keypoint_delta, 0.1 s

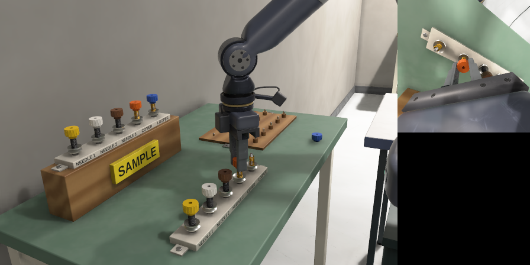R 67 347 746, 0 100 0, 28 0 -96, 25. Base. Camera 410, -2 35 94, 100 5 0

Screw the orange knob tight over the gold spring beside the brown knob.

R500500501503499494499499505 B500500500
